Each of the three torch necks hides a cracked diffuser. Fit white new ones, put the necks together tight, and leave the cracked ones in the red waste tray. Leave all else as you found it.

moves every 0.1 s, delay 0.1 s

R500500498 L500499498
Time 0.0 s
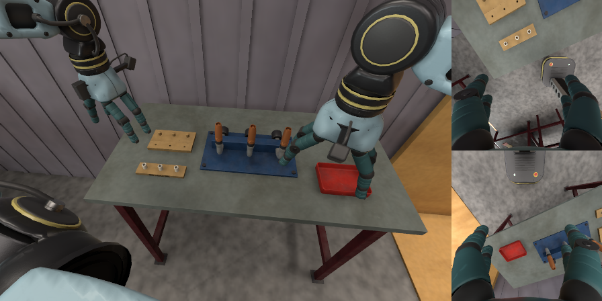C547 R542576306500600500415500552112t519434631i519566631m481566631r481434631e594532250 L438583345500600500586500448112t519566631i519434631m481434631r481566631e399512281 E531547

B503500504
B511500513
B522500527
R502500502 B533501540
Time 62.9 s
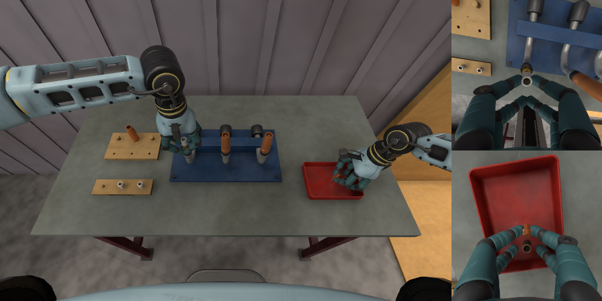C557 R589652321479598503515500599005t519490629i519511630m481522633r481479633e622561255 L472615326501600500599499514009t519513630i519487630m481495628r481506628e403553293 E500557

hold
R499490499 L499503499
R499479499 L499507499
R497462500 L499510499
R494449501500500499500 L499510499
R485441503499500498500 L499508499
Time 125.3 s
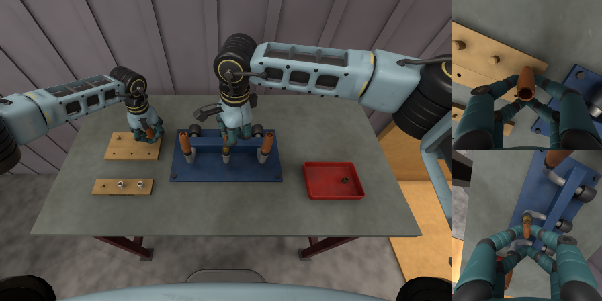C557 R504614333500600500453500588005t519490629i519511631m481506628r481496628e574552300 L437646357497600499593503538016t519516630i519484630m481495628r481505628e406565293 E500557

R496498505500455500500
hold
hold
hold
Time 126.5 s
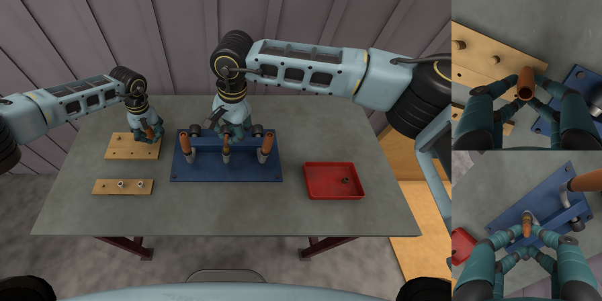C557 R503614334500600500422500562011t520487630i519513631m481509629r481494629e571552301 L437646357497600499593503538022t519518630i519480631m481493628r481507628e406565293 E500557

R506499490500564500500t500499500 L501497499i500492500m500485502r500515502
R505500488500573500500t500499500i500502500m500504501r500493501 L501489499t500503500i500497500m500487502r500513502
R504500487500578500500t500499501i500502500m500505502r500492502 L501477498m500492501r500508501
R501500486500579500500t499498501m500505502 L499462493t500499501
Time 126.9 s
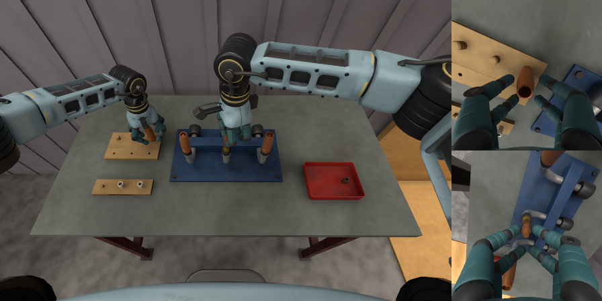C557 R504613332500600500478500597015t519485630i519516631m481512629r481489629e574553300 L437645357497600499593503538036t519526630i519474631m481479630r481521630e406565293 E500557

R499499486500580500500m500504502r500495502 L496453486
R495499487500579500500i500501500m500503501r500497501 L490461468
R493499488500580500500t500499500e496500501 L484476451500500499500
R491499490500580500500e492500502 L480490437r500501501
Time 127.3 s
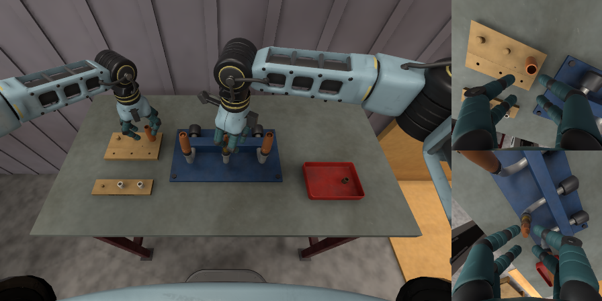C557 R504613328500600500560500580018t518483631i519517631m481516631r481483631e575553300 L435632352497600500593503538034t519525631i519475631m481476631r481524630e399559289 E500557

R489499493500580500500m500501500r500499500e491499502 L477496431499500498500
R488500495500579500500 L477499429
R489500498500579500500 L478501429m500499501
R489500501500579500500 L480507433499500499500
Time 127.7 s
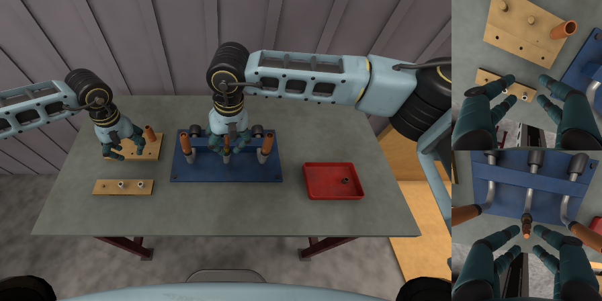C557 R500614326500600500600500506019t519482631i519518631m481517631r481482631e573553300 L428631332499600501593501538034t519525631i519475631m481476631r481525631e385557275 E500557

R490499504500580500500 L482514439
R491499506500580500500 L487526455499500499500
R492499508500580500500 L492535471
R495500510500579500500 L497538486
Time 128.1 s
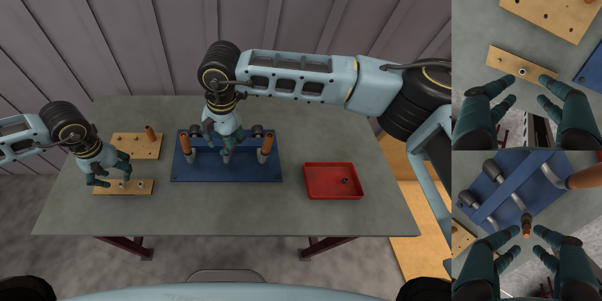C557 R497614328500600500569500428019t519482631i519518631m481517631r481482631e569554302 L423636315500600501593500538034t519525631i519475631m481475631r481525631e376556260 E500557

R497500511500579500500 L500534494
R500500512500579500500 L501522497
R502499511500580500500
R505499510500580499500
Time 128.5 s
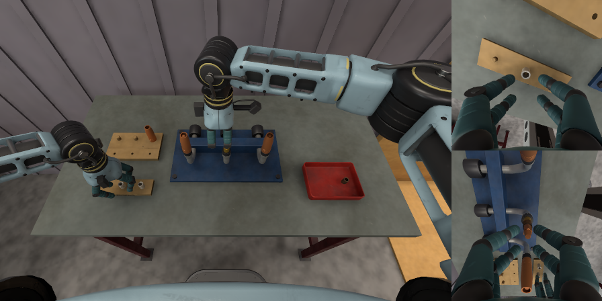C557 R496614331500600500490500400019t519482631i519518631m481518631r481482631e567555301 L422647312500600500593500537034t519525631i519475631m481475631r481525631e377559260 E500557

R507499509500579499500
R509500507500574500500 L501500499
R509500506501566500500e504498500
R508500503501547500500 Le501500503
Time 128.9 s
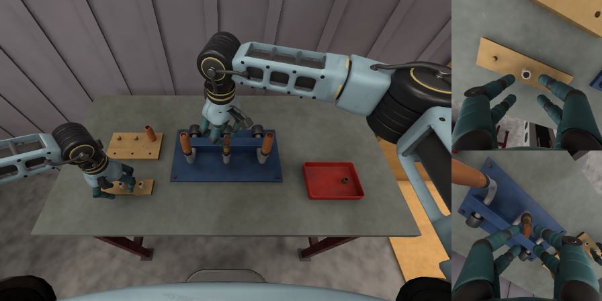C557 R497614335500600500419500441019t519482631i519518631m481518631r481482631e566556302 L422647312500600500593500538034t519525631i519475631m481475631r481525631e377559260 E500557

R505499501
R503499499500511500500
R501499499
hold
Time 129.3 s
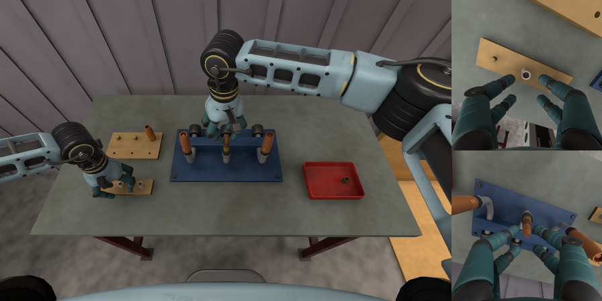C557 R499614335500600500405500469019t519482631i519518631m481518631r481482631e568554301 L422647312500600500593500537034t519525631i519475631m481475631r481525631e377559260 E500557

hold
Rt500504500i500495500m500495500r500505500
R501499499500499500500
R501499498500497500500t500504500i500495500r500505500
R500499498500493500500t500505500i500495500m500495500r500505500
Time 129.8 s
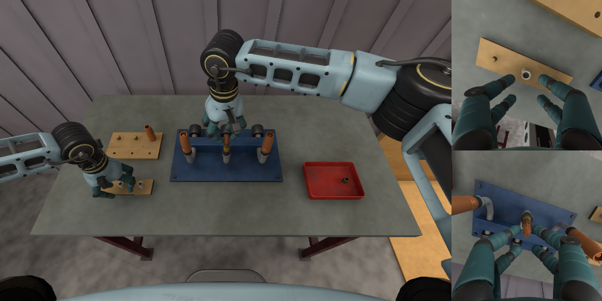C557 R499613335500600500405500469014t519485631i519515631m481515631r481485631e567554301 L422647312500600500593500538034t519525631i519475631m481475631r481525631e377558260 E500557

R499500497500482500500t500503500i500498500m500498500r500502500
R497500496500468500500t500508496i500486493m500487494r500513494
R495500494500450500500t500519489i500469481m500472482r500528482
R494499492500436501500t500525484i500460470m500464472r500536472
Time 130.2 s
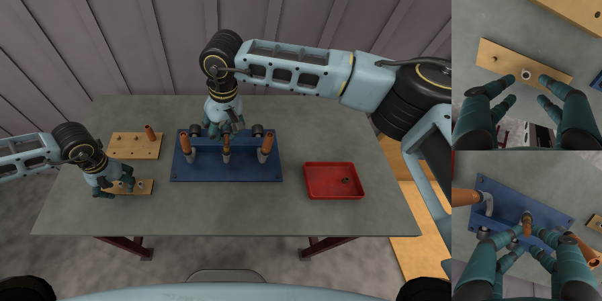C557 R498613335500600500411500455008t519488631i519513631m481510630r481490630e567554302 L422647312500600500593500538034t519525631i519475631m481475631r481525631e377558260 E500557

R495499489500427501500t500525484i500460469
R496498488500423500500t500526484i500459467m500467473r500533473
R499498487500422500500r500533472
R501498486500421500500t500526483i500459466m500467472
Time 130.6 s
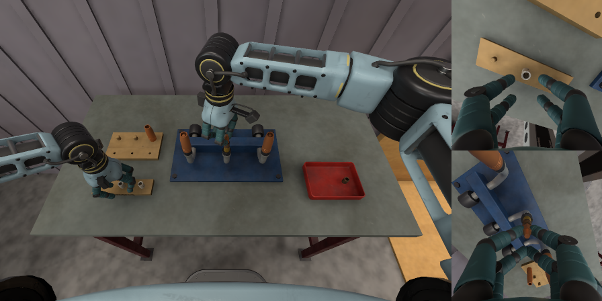C557 R496614332500600500464500407005t519490629i519511630m481505627r481495628e567554301 L422647312500600500593500538034t519525631i519475631m481475631r481525631e377558260 E500557

R504498486500421500500
R507498487500421500500
R509498489500422500500
R511498491500422500500
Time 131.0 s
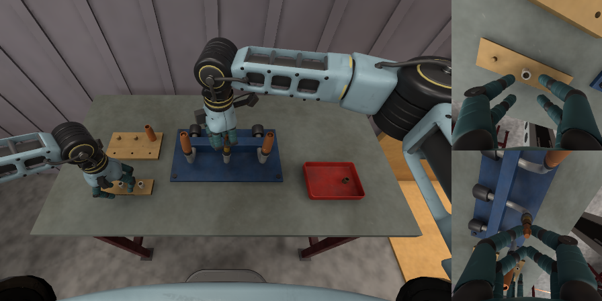C557 R496614328500600500547500412005t519490629i519511630m481505627r481495628e568554301 L422647312500600500593500538034t519525631i519475631m481475631r481525631e377558260 E500557

R513498493500421500500
R514498495500421500500 L501499499
R515498498500421500500
R514498501500421500500
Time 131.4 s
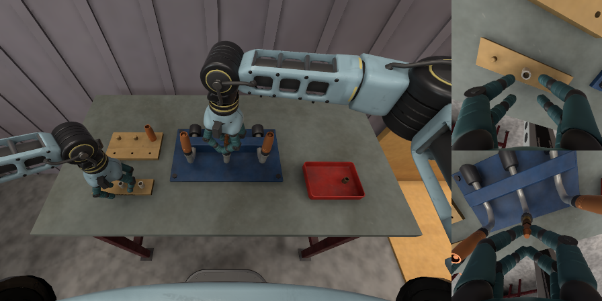C557 R499614326500600500598500478005t519490629i519511630m481505627r481495628e572553301 L422647312500600500593500538034t519525631i519475631m481475631r481525631e377558260 E500557

R514498504500422501500
R512498506500422501500
R511498508500422501500
R509498510500421500500
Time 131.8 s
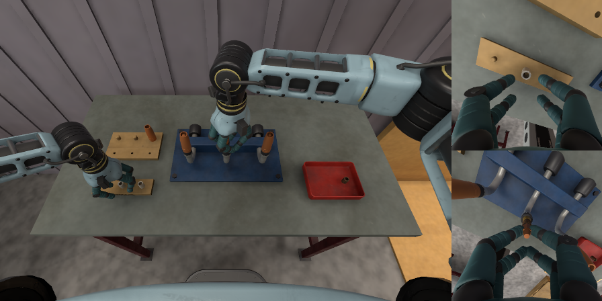C557 R503614327500600500581500559005t519490629i519511630m481505627r481495628e575553300 L422647312500600500593500538034t519525631i519475631m481475631r481525631e377558260 E500557

R506498511500421500500
R503498512500421500500
R501498512500421501500
R498498511500422501500
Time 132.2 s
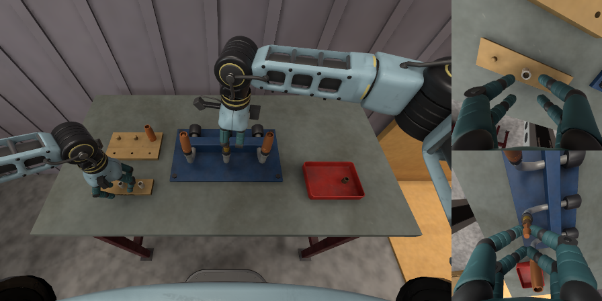C557 R505614330501600499508500600005t519490629i519511630m481505627r481495628e575553300 L422647312500600500593500538034t519525631i519475631m481475631r481525631e377558260 E500557

R496498510500426501500
R495498508501434501500
R496498505501453500500
hold
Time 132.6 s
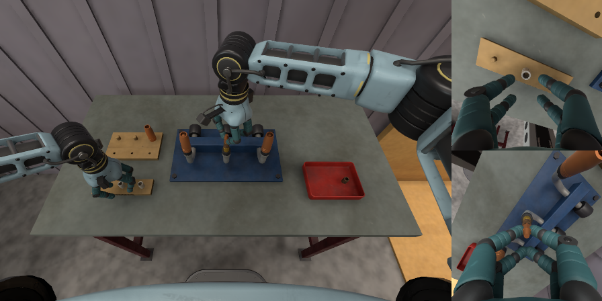C557 R504614334500600500433500574005t519490629i519511630m481505627r481495628e573553301 L422647312500600500593500538034t519525631i519475631m481475631r481525631e377558260 E500557

R500498500500489500500
hold
hold
hold
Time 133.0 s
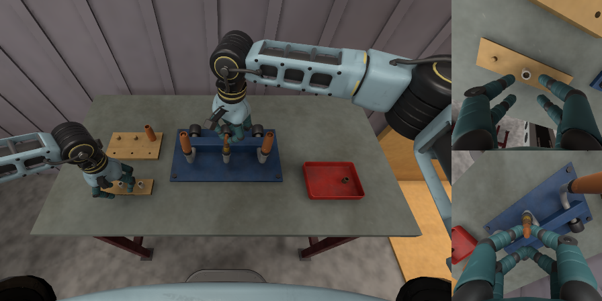C557 R503614335500600500417500556005t519490629i519511630m481505627r481495628e572553301 L422647312500600500593500538034t519525631i519475631m481475631r481525631e377558260 E500557

R501499499500502500500t500520489i500466477m500473481r500527481
R502499499500505500500t500507497i500487494m500490495r500510495
R503498497500516500500t500499500i500501500m500501500r500499500
R505499495500531500500t500497500i500503500m500503500r500497500
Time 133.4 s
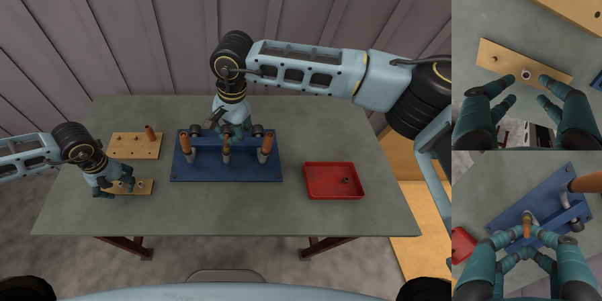C557 R503613335500600500419500559006t519489629i519511630m481505628r481494628e572553301 L422647312500600500593500538034t519525631i519475631m481475631r481525631e377558260 E500557

R506499493500549500500t500497500i500503500m500503500r500497500e506496499
R507499490500563500500e508498498
R506499488500572500500e506498499
R504499487500576500500i500501500
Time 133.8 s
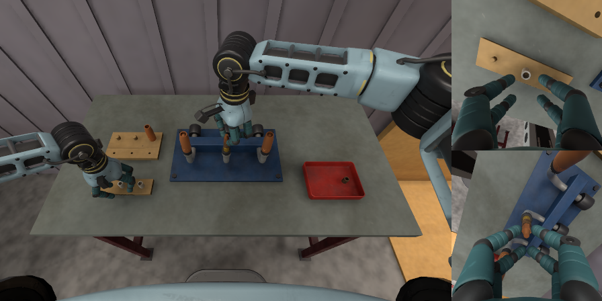C557 R504613333500600500459500591013t519485630i519515631m481508628r481491628e573552300 L422647312500600500593500538034t519525631i519475631m481475631r481525631e376559260 E500557

R501500487500578500500
R499500487500578500500i500501500m500503501r500497501
R496500488500578500500t500499501i500502500m500506502r500494502
R494500488500578500500t500498501m500507502r500493502
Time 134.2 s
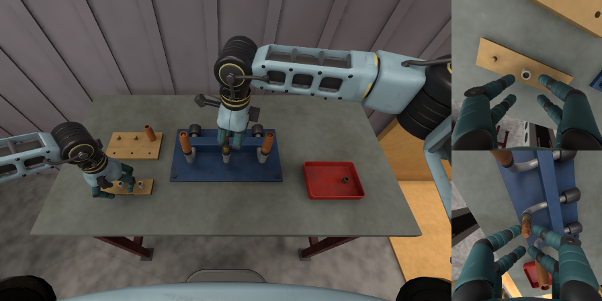C557 R504613329500600500541500591014t519485630i519515631m481510628r481490629e575552300 L422647312500600500593500538034t519525631i519475631m481475631r481525631e376558260 E500557

R492499490500578500500
R490499492500579500500
R489499495500579500500t500499500i500501500m500503501r500498501
R489500498500579500500r500498501
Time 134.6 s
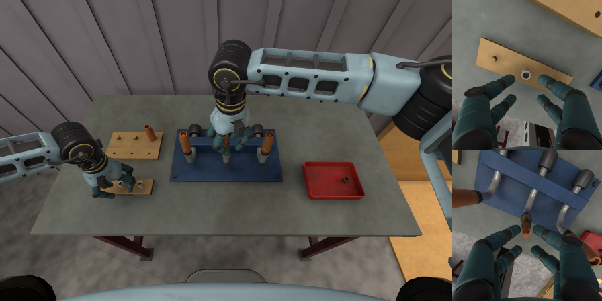C557 R501613326500600500596500529017t519484631i519517631m481515630r481484630e574553300 L422647312500600500593500538034t519525631i519475631m481475631r481525631e376558260 E500557

R489500501501578500500
R489500503501578500500
R490499505501578500500
R492499507500578500500t500499500
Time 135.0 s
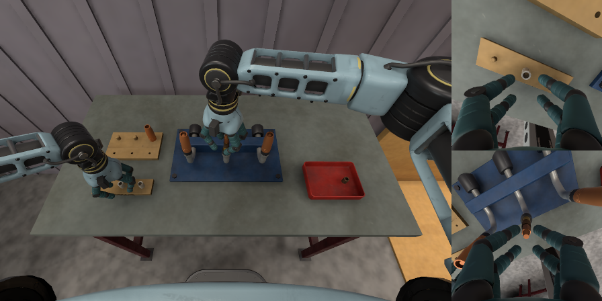C557 R498613327500600500585500447019t519483631i519518631m481517631r481483631e570554301 L422647312500600500593500538034t519525631i519475631m481475631r481525631e377558260 E500557

R495499509500578500500
R497499510500578500500
R499499511500578500500
R501500511501578500500e494497501
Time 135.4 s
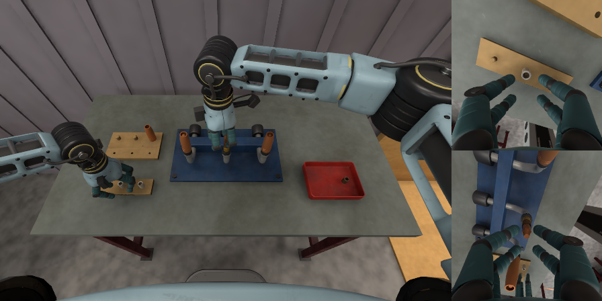C557 R496613330500600500516500401020t519482631i519518631m481517631r481483631e567554302 L422647312500600500593500538034t519525631i519475631m481475631r481525631e377558260 E500557

R504500510501578500500e496498501
R507499510501578500500
R509499508500574500500
R509499506500566500500
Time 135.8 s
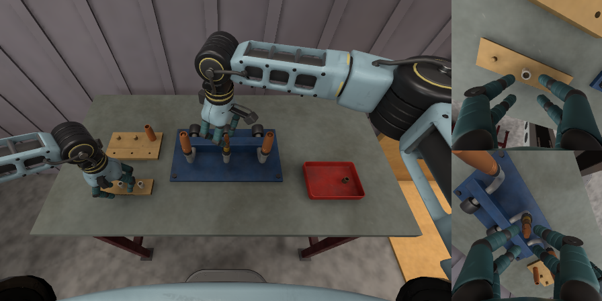C557 R497613334500600500437500422020t519482631i519518631m481517631r481483631e566554302 L422646312500600500593500538034t519525631i519475631m481475631r481525631e377558260 E500557

R507500504500546500500
R504500501500526500500
hold
hold
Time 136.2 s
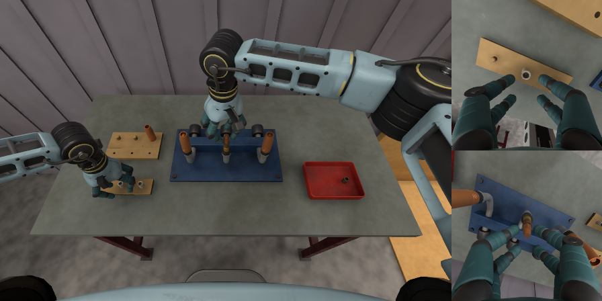C557 R498613335500600500408500462020t519482631i519518631m481517631r481483631e567554301 L422646312500600500593500538034t519525631i519475631m481475631r481525631e376558260 E500557

R501499499
hold
Rt500504500i500496500m500496500r500505500
hold
R501499499500499500500m500496500r500505500
R501500498500497500500t500504500i500496500m500496500r500505500
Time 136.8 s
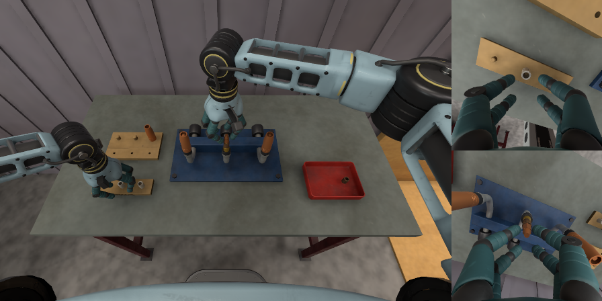C557 R498613335500600500407500463015t519485631i519515631m481515631r481486631e567554301 L422646312500600500593500538034t519525631i519475631m481475631r481525631e377558260 E500557

R500500498500493500500t500504500i500496500m500496500
R499500497500482500500i500496500
R497499496500468500500t500505498i500491497m500492497r500509496
R495499493500451500500t500516491i500474485m500476486r500525485
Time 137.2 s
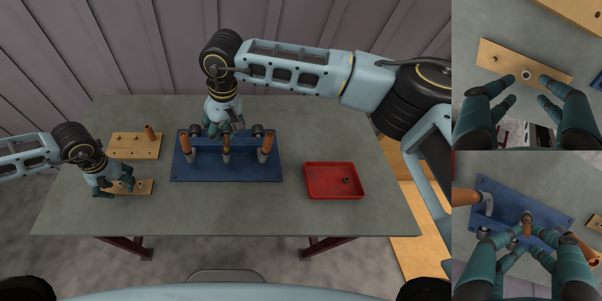C557 R498613335500600500410500457009t519488631i519513631m481511631r481490631e567554302 L422646312500600500593500538034t519525631i519475631m481475631r481525631e377558260 E500557

R494499491500437501500t500525484i500462472m500465473r500536472
R495499489500428501500t500524485i500463473m500469476r500531475
R497499487500424501500t500525485i500462471m500468474r500532474
R499498486500423500500t499526484i500460468m500466472r500534471
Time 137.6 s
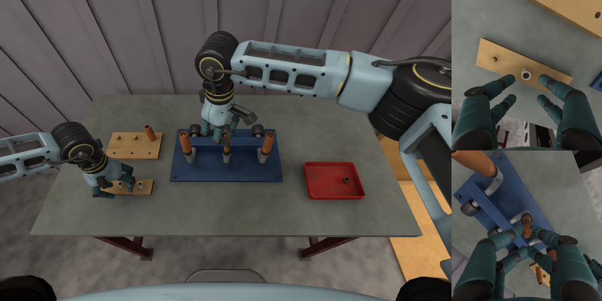C557 R496613333500600500450500413005t519490629i519511630m481506628r481496628e566554301 L422646312500600500593500538034t519525631i519475631m481475631r481525631e377558260 E500557

R502498486500422500500t499526483m500465471
R505498487500422500500i500460467r500534470
R507499487500422500500
R509499489500423500500
